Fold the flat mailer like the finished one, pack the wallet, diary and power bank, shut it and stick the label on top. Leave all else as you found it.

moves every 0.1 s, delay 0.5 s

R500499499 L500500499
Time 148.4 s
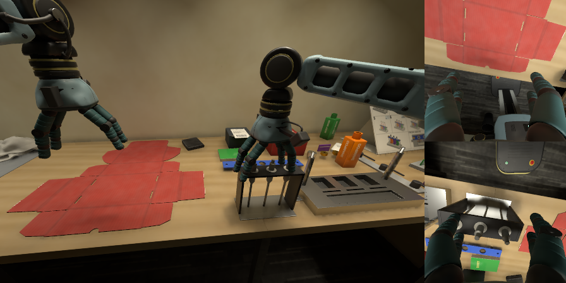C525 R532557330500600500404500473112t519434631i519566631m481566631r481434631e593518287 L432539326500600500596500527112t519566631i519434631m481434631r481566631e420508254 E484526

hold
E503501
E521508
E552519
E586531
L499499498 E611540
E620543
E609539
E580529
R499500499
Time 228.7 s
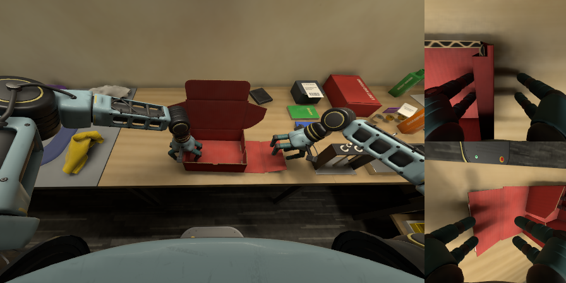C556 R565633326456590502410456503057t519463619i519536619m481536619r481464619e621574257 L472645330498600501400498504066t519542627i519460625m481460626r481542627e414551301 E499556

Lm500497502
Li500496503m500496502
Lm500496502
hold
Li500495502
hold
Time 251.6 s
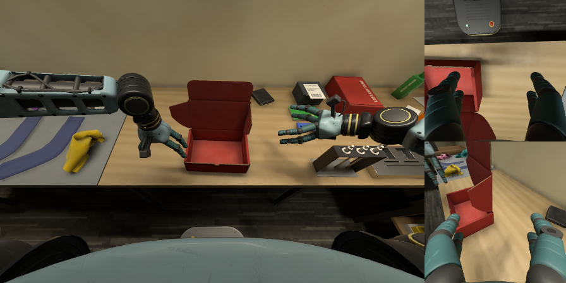C556 R564598334426550546553500585112t519434631i519566631m481566631r481434631e628543242 L461610316501600501400501504112t519566631i519434631m481434631r481566631e394535285 E499556

B505490515
B503488516
B506475531
B510461550
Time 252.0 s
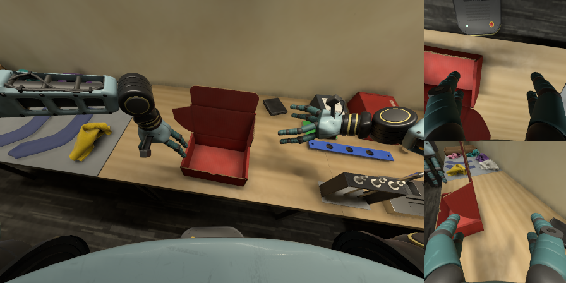C556 R563599334426549545553501585112t519434631i519566631m481566631r481434631e625543240 L460610315500600500400500504112t519566631i519434631m481434631r481566631e392535284 E499556

B513453559
B513452560
B511458552
B507470538
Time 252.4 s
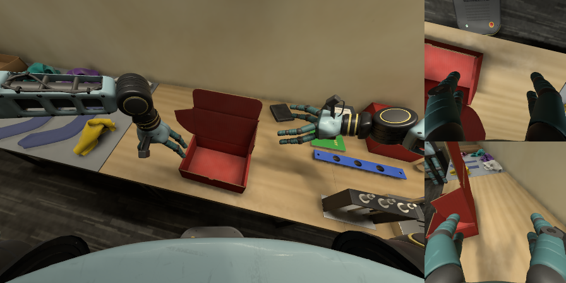C556 R563598333426550546552500585112t519434631i519566631m481566631r481434631e627542240 L460610315501600500400501504112t519566631i519434631m481434631r481566631e393535283 E499556

B503486518
hold
hold
hold
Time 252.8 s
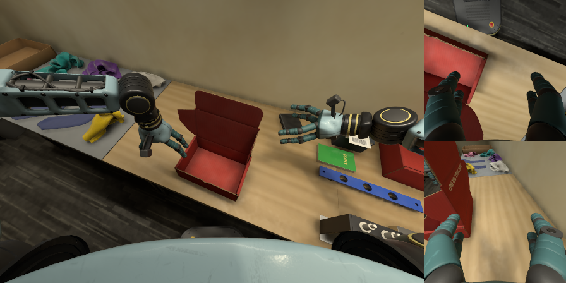C556 R563599334426549546553500585112t519434631i519566631m481566631r481434631e625543241 L460610316500600500400500504112t519566631i519434631m481434631r481566631e392535284 E499556

hold
hold
hold
hold
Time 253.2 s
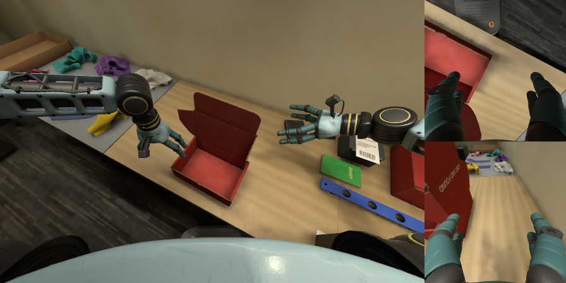C556 R562598333426549545552500585112t519434631i519566631m481566631r481434631e625542240 L459610315501600500400501504112t519566631i519434631m481434631r481566631e391535283 E499556

hold
R511508509490509495500t500506500i500494500m500494500r500505500
R523516520481519490500
R532520529474526487500
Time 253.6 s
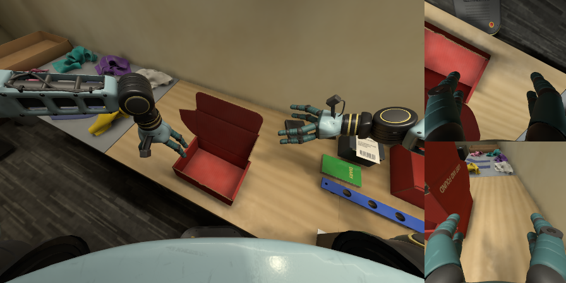C556 R563599333426549546553500585112t519434631i519566631m481566631r481434631e626543241 L460610315501600500400501504112t519566631i519434631m481434631r481566631e393535284 E499556

R536517532473528486500t500502501i500497501m500497501r500502501
R542516534472531485500t500501500i500499500m500499500r500502500e492587527
R546517536472534484500
R544520536471534483500
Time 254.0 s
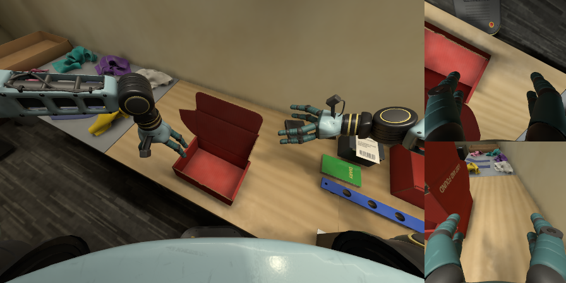C556 R564599334427551546554501584112t519435631i519565631m481565631r481435631e627543241 L460610315501600500400501504112t519566631i519434631m481434631r481566631e393535284 E499556

R536524535471532483500t500499500
R532531532471530483500
R528537530471529484500
R525545526473528485500e455505563
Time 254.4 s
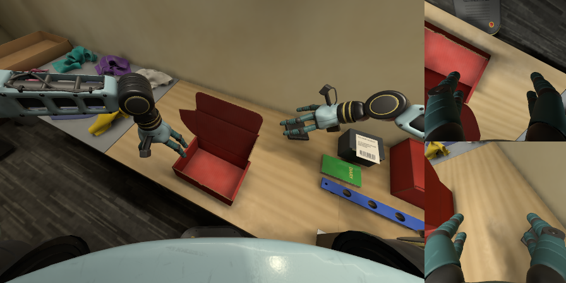C556 R575606344450575543576515563104t519440631i519560631m481560631r481439632e626557247 L460610315501600500400501504112t519566631i519434631m481434631r481566631e393535284 E499556

R521547521476525486500e453500558
R513535512483517489500e464497540
R506518505
hold
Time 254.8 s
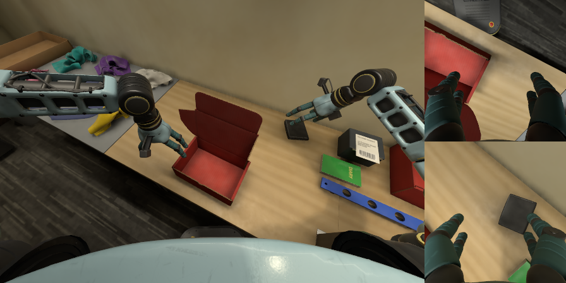C556 R591615356479594528596515524104t519440631i519560631m481560631r481440631e616576266 L460610315500600500400501504112t519566631i519434631m481434631r481566631e393535284 E499556

hold
hold
hold
hold
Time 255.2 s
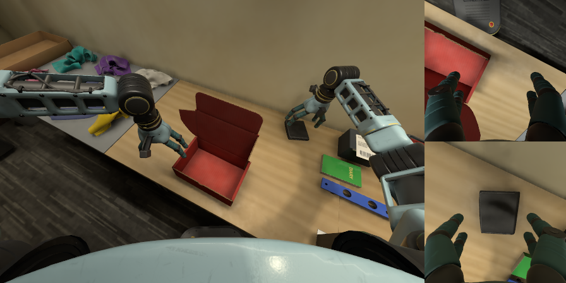C556 R599631363497600502600503492104t519440631i519560631m481560631r481440631e602578285 L460610315501600500400501504112t519566631i519434631m481434631r481566631e393535283 E499556

hold
R500498500
hold
hold
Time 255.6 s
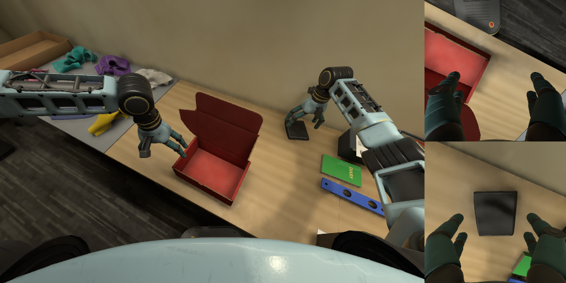C556 R599632363500600500599500490104t519440631i519560631m481560631r481440631e600577287 L460610315501600500400501504112t519566631i519434631m481434631r481566631e393535284 E499556

R499499499
hold
hold
R499510499t500503501i500495501m500495501r500504501
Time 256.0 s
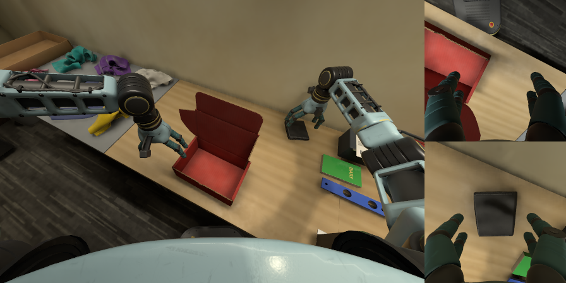C556 R600632364500600500600500490104t519440631i519560631m481560631r481440631e600577287 L460610315501600500400501504112t519566631i519434631m481434631r481566631e393535284 E499556

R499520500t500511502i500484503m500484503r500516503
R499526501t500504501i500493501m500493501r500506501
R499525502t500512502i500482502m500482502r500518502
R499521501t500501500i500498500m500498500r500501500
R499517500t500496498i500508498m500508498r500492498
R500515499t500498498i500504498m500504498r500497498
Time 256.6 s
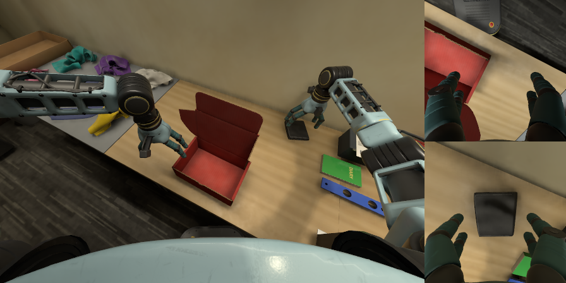C556 R599632364500600500600500490103t519440631i519559631m481559631r481441631e600577287 L460610315501600500400501504112t519566631i519434631m481434631r481566631e393535284 E499556

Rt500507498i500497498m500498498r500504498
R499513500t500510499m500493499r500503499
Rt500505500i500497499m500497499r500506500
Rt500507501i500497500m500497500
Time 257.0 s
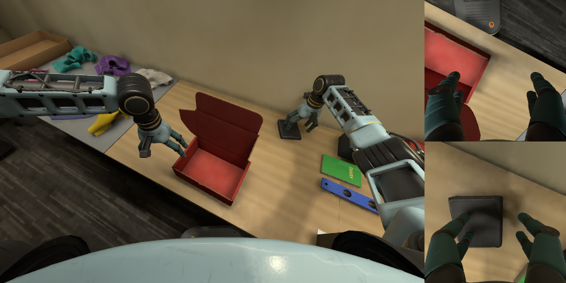C556 R599640365499600500600501490078t519450633i519545634m481544634r481452633e597579288 L460610315501600500400501504112t519566631i519434631m481434631r481566631e393535284 E499556

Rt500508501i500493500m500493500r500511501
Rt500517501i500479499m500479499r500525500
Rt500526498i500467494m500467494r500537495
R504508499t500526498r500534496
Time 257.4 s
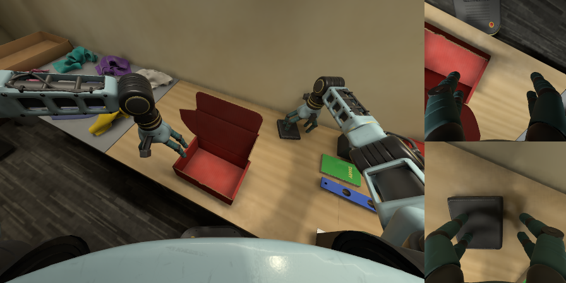C556 R599641366496600500599504490082t519449630i519547631m481547632r481452630e596579290 L461610316501600500400501504112t519566631i519434631m481434631r481566631e394535285 E499556

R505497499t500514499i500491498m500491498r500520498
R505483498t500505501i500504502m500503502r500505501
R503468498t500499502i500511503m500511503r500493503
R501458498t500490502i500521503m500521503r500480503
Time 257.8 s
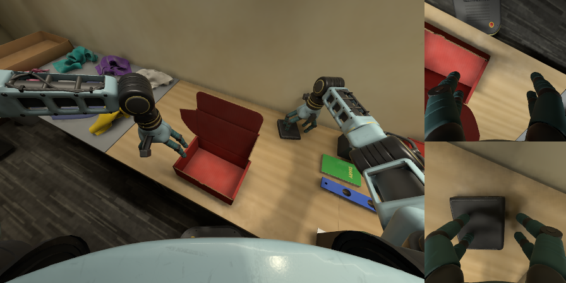C556 R599641366496600501599504491071t519452630i519539631m481539631r481455630e597580290 L461610316501600500400501504112t519566631i519434631m481434631r481566631e394535285 E499556

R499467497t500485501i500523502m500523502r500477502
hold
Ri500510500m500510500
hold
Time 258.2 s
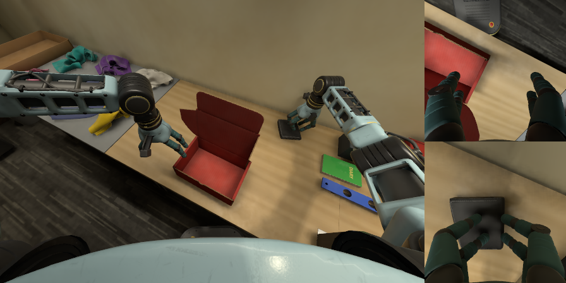C556 R599640365498600500600502490031t519471630i519518628m481518628r481481628e597579288 L460610316501600500400501504112t519566631i519434631m481434631r481566631e393535284 E499556

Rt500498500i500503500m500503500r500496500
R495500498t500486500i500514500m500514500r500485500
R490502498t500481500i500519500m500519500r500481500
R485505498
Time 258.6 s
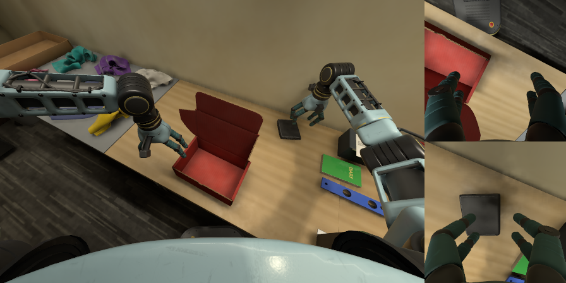C556 R599629365500600500600500490065t519458631i519540632m481540632r481461631e600576288 L460610315501600500400501504112t519566631i519434631m481434631r481566631e393535284 E499556

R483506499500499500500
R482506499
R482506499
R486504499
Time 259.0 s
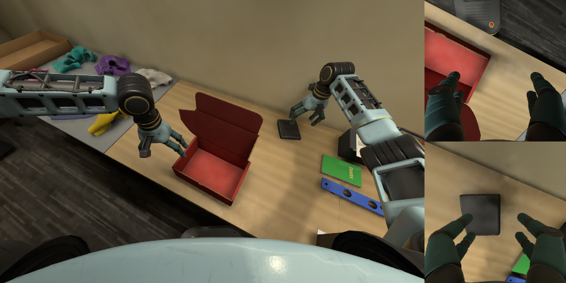C556 R599629365500600500600500490077t519453632i519546632m481546632r481454631e599576288 L460610315501600500400501504112t519566631i519434631m481434631r481566631e393535283 E499556

hold
hold
R499500498
hold
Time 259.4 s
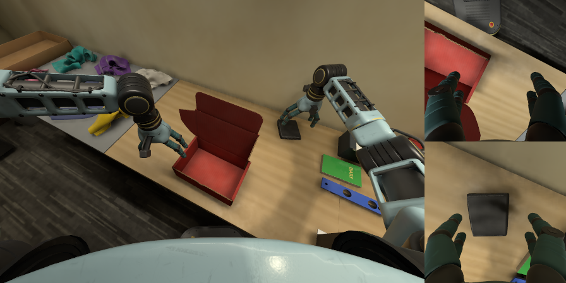C556 R594631365500600500600500491109t519437631i519562631m481562631r481438631e598578288 L460610315501600500400501504112t519566631i519434631m481434631r481566631e393535283 E499556

hold
R500510499t500501500i500499500m500499500r500501500
R500520500t500506502i500490503m500490503r500510503
R499526500t500503500i500497500m500497500r500503500
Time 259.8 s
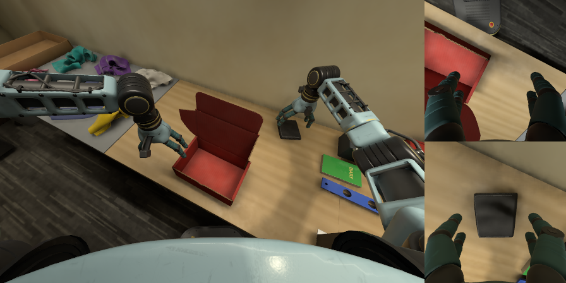C556 R590632365500600500600500491110t519437631i519563631m481563631r481438631e597579288 L460610315501600500400501504112t519566631i519434631m481434631r481566631e393535283 E499556

R499524500t500508502i500487503m500487503r500513503
R499520499t500500499i500502499m500502499r500498499
R500517498t500506501i500490501m500490501r500511501
R500511499t500514501i500478501m500478501r500522501
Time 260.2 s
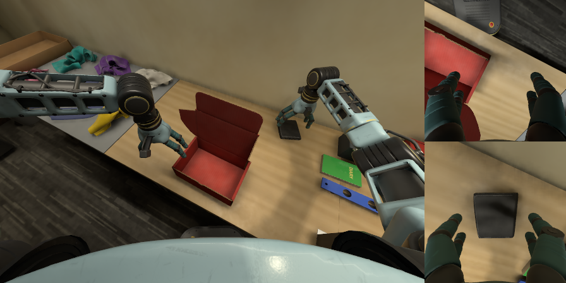C556 R590634365500600500600500491109t519438631i519562631m481562631r481438631e597579288 L460610315501600500400501504112t519566631i519434631m481434631r481566631e393535284 E499556

Rt500497499i500505498m500505498r500495498
R499502499t500493498i500509498m500509498r500491498
Rt500498499i500502499m500502499r500499499
Rt500512501i500483501m500483501r500518501
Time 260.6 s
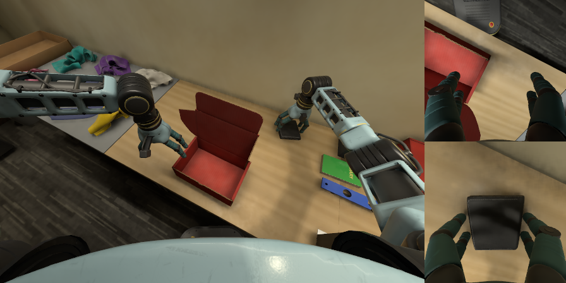C556 R590642365500600500600500491096t519443632i519555633m481555633r481446633e595582288 L460610315501600500400501504112t519566631i519434631m481434631r481566631e393535283 E499556

Rt500523501i500466500m500466500r500534500
Rt500524500i500463498m500463498r500537498
hold
hold
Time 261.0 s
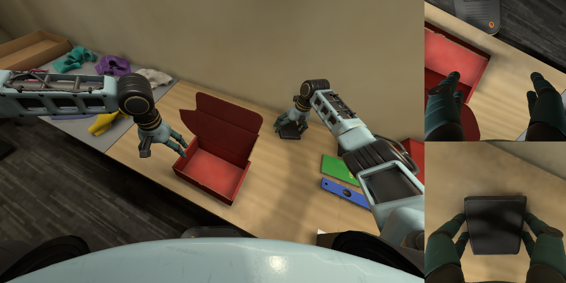C556 R590644365500600500600500491098t519442632i519557632m481557632r481443632e594583289 L460610315501600500400501504112t519566631i519434631m481434631r481566631e393535284 E499556

R500499499
R500495499
R500489499
R499478499
R499469499
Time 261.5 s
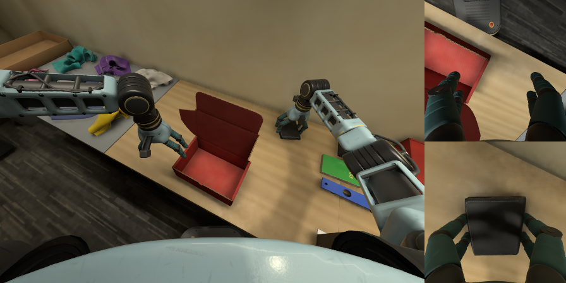C556 R590644365500600500600500491082t519451632i519549633m481549633r481451633e594583289 L460610315501600500400501504112t519566631i519434631m481434631r481566631e393535284 E499556

R500464498
R500465498
R500475498
R500486499
hold
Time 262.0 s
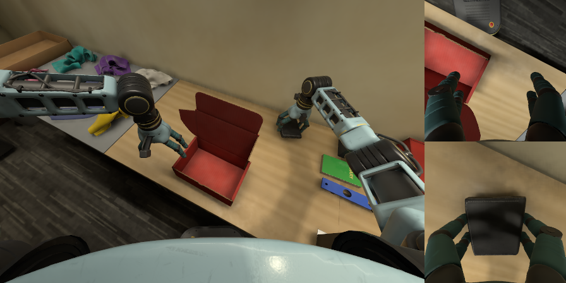C556 R590640365500600500600500491082t519451632i519549633m481549633r481451633e595582288 L460610315501600500400501504112t519566631i519434631m481434631r481566631e393535283 E499556

hold
hold
B496500497
B484499489
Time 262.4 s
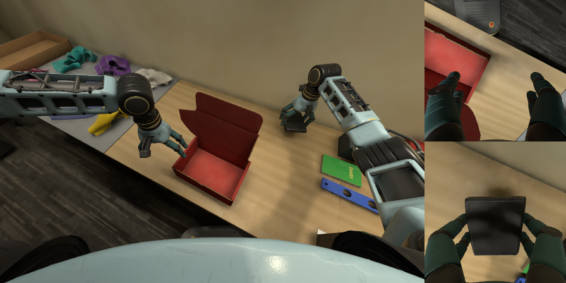C556 R590630365500600500600500491082t519451632i519549633m481549633r481451633e597579288 L460610315501600500400501504112t519566631i519434631m481434631r481566631e393535283 E499556

B468499479
B454499469
B446500464
L500498496 B444500462
B449499466
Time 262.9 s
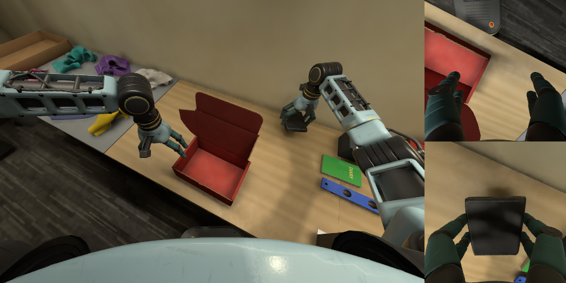C556 R590629365500600500600500491082t519451632i519549633m481549633r481451633e597579288 L460610315501600500400501504112t519566631i519434631m481434631r481566631e393535283 E499556

B460499472
R498501503 B475499483
hold
hold
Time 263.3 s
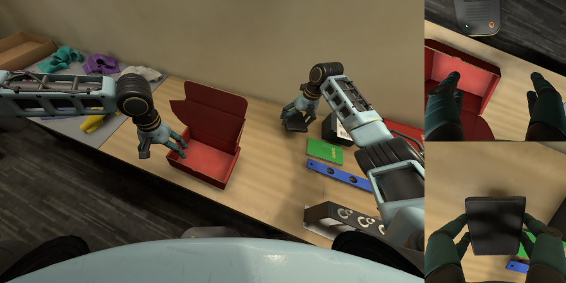C556 R590629364500600500600500491082t519451632i519549633m481549633r481451633e598579284 L460609314500600500400500504112t519566631i519434631m481434631r481566631e393535282 E499556

hold
hold
hold
hold
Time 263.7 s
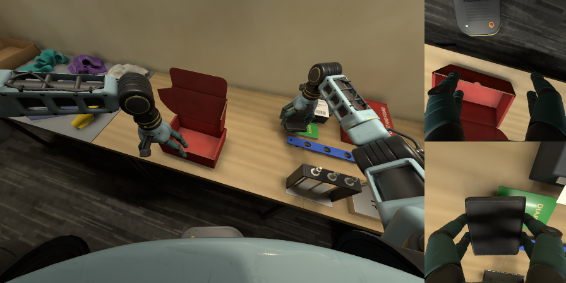C556 R590629366500600500600500491082t519451632i519549633m481549633r481451633e596579291 L460610316500600500400500504112t519566631i519434631m481434631r481566631e393535286 E499556

hold
hold
hold
hold
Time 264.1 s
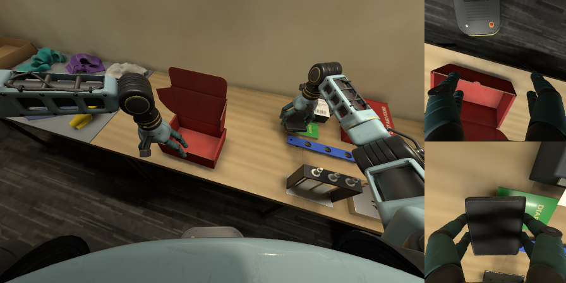C556 R590630365500600499600500491082t519451632i519549633m481549633r481451633e597579288 L460610315501600499400501504112t519566631i519434631m481434631r481566631e393535282 E499556

hold
R485488484500490500500 L481499505
R469478471500479500500 L462500512
R457469460500470500500 L446500517
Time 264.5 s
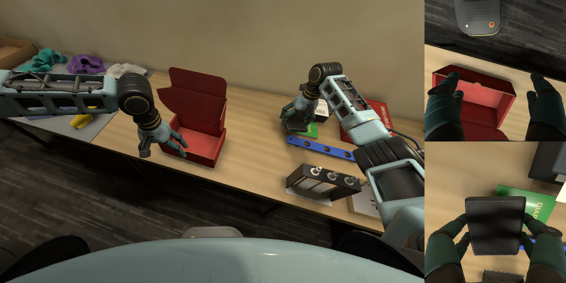C556 R590629365500600500600500491082t519451632i519549633m481549633r481451633e597579289 L460610315501600500400501504112t519566631i519434631m481434631r481566631e393535284 E499556

R453466457500467500500 L441500518
R453464458500465500500e513493491 L441500518e480509473
R453462461499464500500e513482498 L442500520e483507477
R454461463499462501500e511472504 L442500520e487507479
